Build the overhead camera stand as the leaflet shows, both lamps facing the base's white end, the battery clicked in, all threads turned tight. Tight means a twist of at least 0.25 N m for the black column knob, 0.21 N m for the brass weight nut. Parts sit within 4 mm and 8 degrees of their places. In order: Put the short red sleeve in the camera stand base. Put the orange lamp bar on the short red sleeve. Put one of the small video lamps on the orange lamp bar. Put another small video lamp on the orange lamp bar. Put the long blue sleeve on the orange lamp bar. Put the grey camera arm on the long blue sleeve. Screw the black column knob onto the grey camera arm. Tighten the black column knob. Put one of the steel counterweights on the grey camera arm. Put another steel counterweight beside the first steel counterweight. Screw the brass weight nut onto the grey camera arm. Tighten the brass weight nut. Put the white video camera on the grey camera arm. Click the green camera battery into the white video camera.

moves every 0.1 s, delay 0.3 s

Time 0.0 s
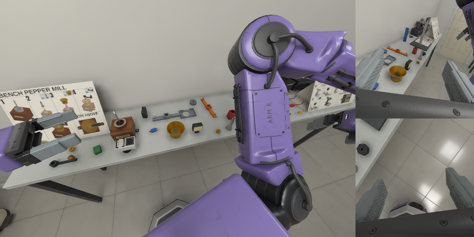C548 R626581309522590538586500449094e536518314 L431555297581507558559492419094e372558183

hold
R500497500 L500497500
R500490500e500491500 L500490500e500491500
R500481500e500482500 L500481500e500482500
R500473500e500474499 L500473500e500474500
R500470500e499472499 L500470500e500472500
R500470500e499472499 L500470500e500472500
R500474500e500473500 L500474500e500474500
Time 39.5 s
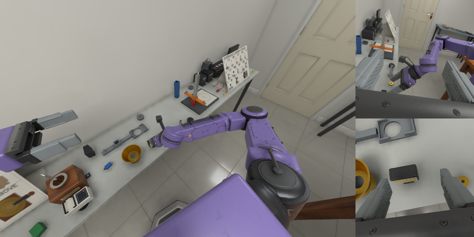C548 R468635336458577548575500566078e573587331 L431556297581507558559492419094e373558183

hold
hold
R497508503
R493516507
R488525512
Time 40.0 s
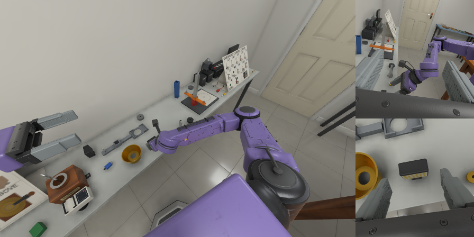C548 R465637333459578547575500566078e568589332 L431556297581507558559492419094e372558183

R485529516500499500500
R485530517
R486528515
R488522513
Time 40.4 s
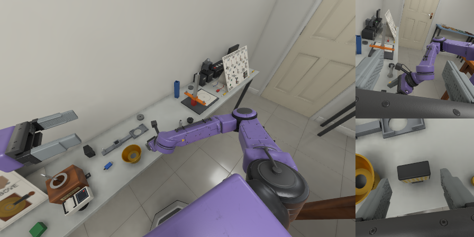C548 R462642336459578547575500566078e566591332 L431556297581507558559492419094e372558183

R491517510
R495510506
R498505503
hold
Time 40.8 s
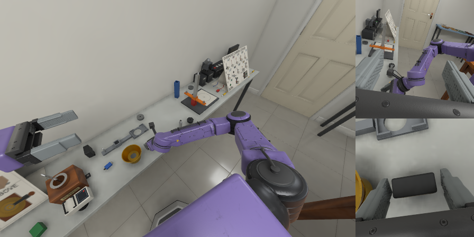C548 R457651341459578547575500567078e562595331 L431556297581507558559492419094e372558183

R500500500500500500460
R500500500500500500460
R500500500500500500460
R500500500500500501490
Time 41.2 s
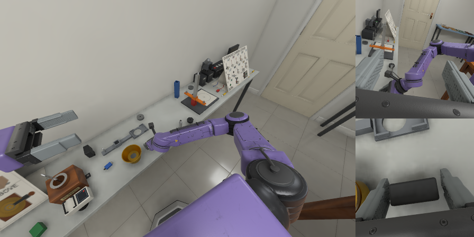C548 R456653342458578547575500567078e561596331 L431556297581507558559492419094e372558183

R500500500500500500490
R500500500500500500490
hold
hold
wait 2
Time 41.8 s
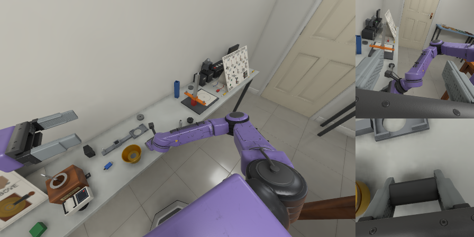C548 R456653342458578547575500567060e561596331 L431556297581507558559492419094e372558183

hold
R500495500
R500488500
R500479500e502494502
R500474500
R500474500
R500479500
R500487500
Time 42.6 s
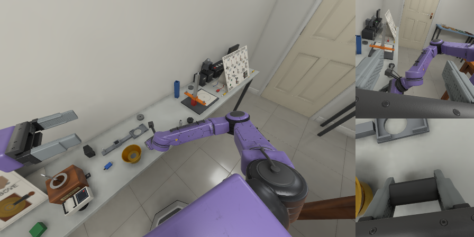C548 R456650342458578547575500567060e561595332 L431556297581507558559492419094e372558183

R500493500
hold
hold
hold
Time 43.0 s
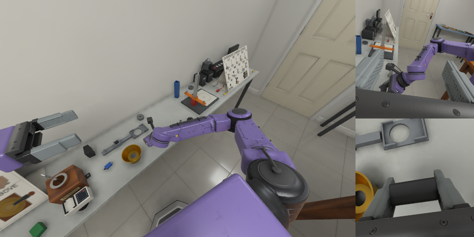C548 R456643342458578547575500567060e561592333 L431556297581507558559492419094e372558183

R506495504500497500500
R513490509500494500500
R524482516500489500500
R532476521500485500500
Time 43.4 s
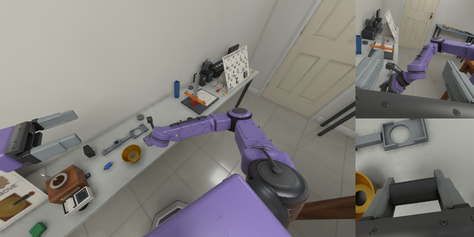C548 R457642342458578547575500567060e561592333 L431556297581507558559492419094e372558183

R539471526500482500500
R541468527500481501500
R542467528500480501500
R542467527500480500500
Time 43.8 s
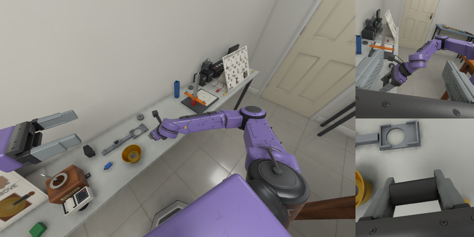C548 R465636348453578541565500576060e572587331 L431556297581507558559492419094e372558183

R542468528500480500500
R540470526500481500500
R533474522500484501500
R525480516500488501500
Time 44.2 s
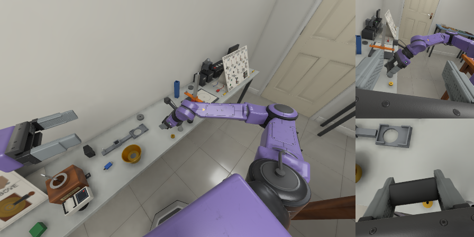C548 R481624358444578527543500590060e593577322 L431556297581507558559492419094e372558183

R514489509
R506494505
R502498502500499500500
hold
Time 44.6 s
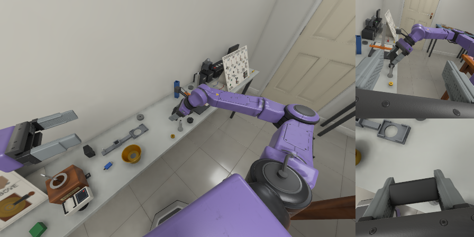C548 R490617364440577519529500596060e598574318 L431556297581507558559492419094e372558183

hold
hold
B500500498
B499500492
B497500482
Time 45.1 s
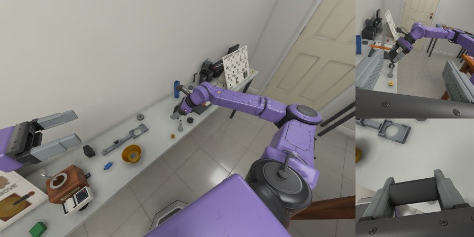C548 R491616365439577517527500596060e599573317 L431556297581507558559492419094e372558183

B496500472
B495500464
R502500500 L502500500 B493500456
L501500501 B492500448
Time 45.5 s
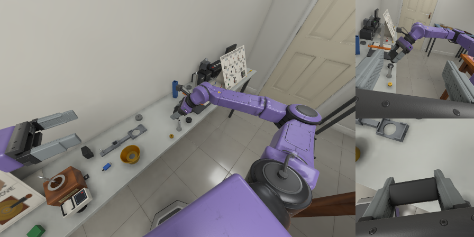C548 R491616365439578517527500596060e599573317 L431556297581507558559491419094e373558183

B491500440
B490501434
R501499500 B489501429
B489501426
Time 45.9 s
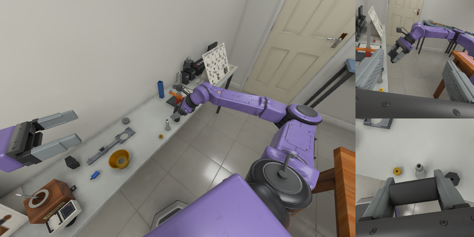C548 R491616365439577517527500596060e599573317 L431556298581507558559491419094e373558183

R501499499 B488501422
B488501420
B488501419
B488501419
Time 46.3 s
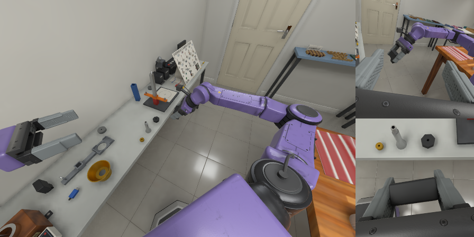C548 R491616365439577517527500596060e599573317 L431556298581507558559491419094e372558183

B488501419
B488501422
B489501425
B490501430
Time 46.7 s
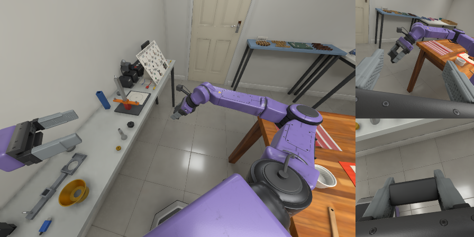C548 R491616365439577517527500596060e599573317 L431556298581507558559491419094e372558183

B490501435
B491501442
B492501449
R499499500 B494501456
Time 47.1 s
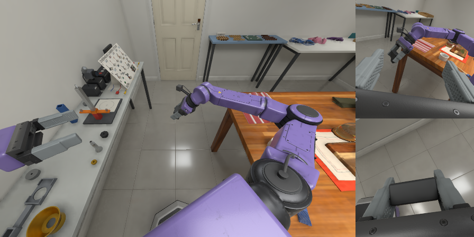C548 R491616365439577517527500596060e599573317 L431556298581507558559492419094e372558183

B495501464
B496500473
R499500500 L499500499 B497500483
R498500499 B499500492
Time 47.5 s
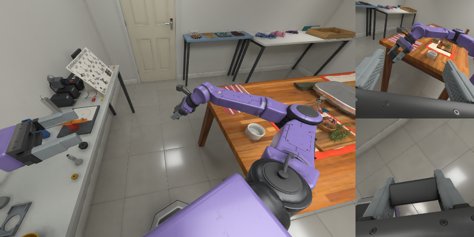C548 R491616365439577517527500596060e599573317 L431556298581507558559492419094e372558183

B504500498
B511500500
L498501502 B519500500
B528500499
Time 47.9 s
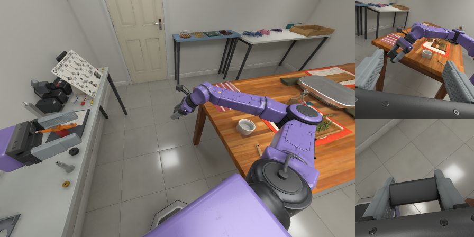C548 R491616365439577518527500596060e599573317 L431556298581507558559492419094e372558183

B536500498
B543500497
B550500498
B556500499
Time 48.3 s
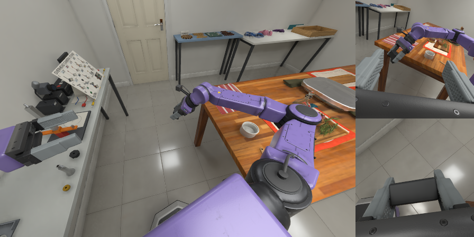C548 R490616365439577518527500596060e599573318 L431556298581507558559492419094e372558184

B561500500
B565500500
B568500500
B570500501
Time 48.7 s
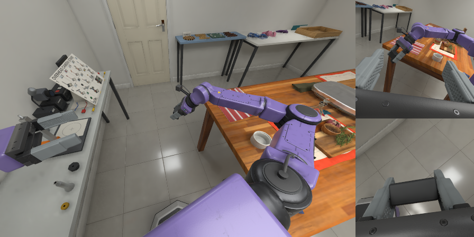C548 R490616365439577518527500596060e599573318 L431556298581507558559492419094e372558183

B571500501
B570500501
B569500501
B567500501
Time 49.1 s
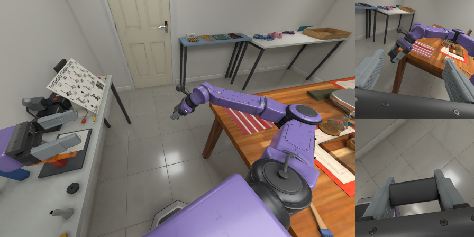C548 R491616365439577518527500596060e599573317 L431556297581507558559492419094e372558183

B563500501
B558500501
B552500501
R501498499500500500500 B546500501
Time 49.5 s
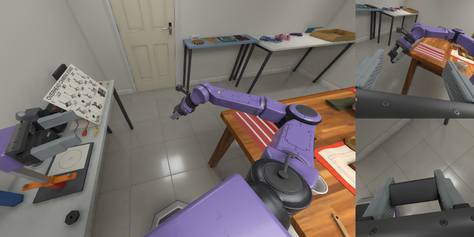C548 R491616365439577517527500596060e599573317 L431556297581507558559491419094e372558183

B539500500
B531500500
B523500500
B515500500
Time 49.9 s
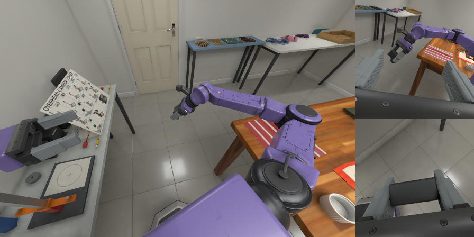C549 R491616365439578517527500596060e599573317 L431556297581507558559491419094e373558182

B506500501
B500500506
B499500515
B500500525
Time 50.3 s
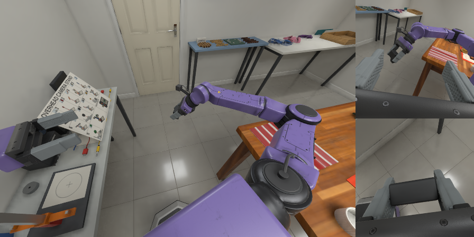C549 R491616365439578517527500596060e599573317 L431556297581507558559491419094e373558182

R498500500 L498500500 B500500534
B500500542
R498500499 L499500499 B500500549
B500500556
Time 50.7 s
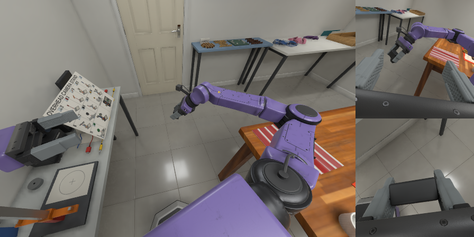C548 R490616365439577517527500596060e598573318 L431556298581507558559492419094e372558183

B500500563
L499500499 B500500569
R499500500 B500500573
B500500577
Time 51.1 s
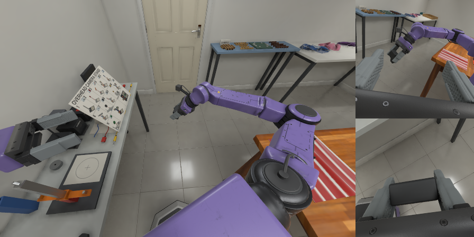C548 R490616365439577517527500596060e598573317 L431556297581507558559492419094e372558183

B500500580
B499500581
B499500581
B500500581
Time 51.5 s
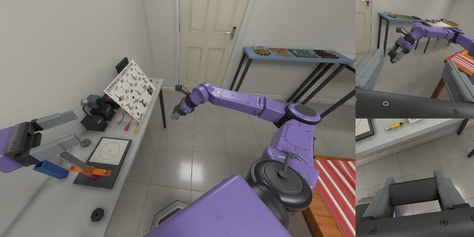C548 R490616365439578517527500596060e598573317 L431556297581507558559491419094e372559182

B500500580
B500500577
B500500573
B500500567
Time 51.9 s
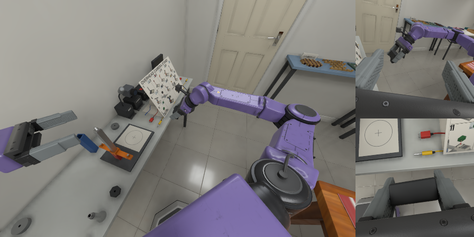C548 R490616365439578517527500596060e598573318 L431556297581507558559492419094e372559183

B500500561
B500500554
B500500547
B500500539
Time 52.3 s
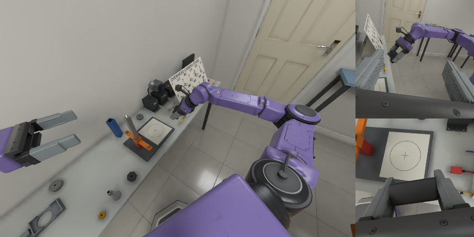C548 R490616365439578517527500596060e599573317 L431556297581507558559492419094e373559183

R501499500 L501500500 B500500531
R502499500 B500500521
L501500501 B500500511
R502500500 L502500501
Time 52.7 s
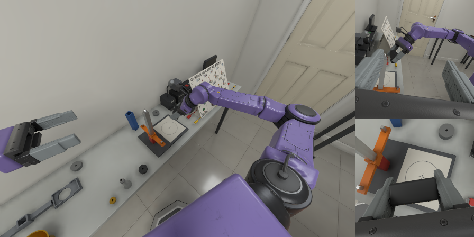C548 R490616365439578517527500596060e599573317 L431556297581507558559492419094e373559183

hold
hold
hold
hold
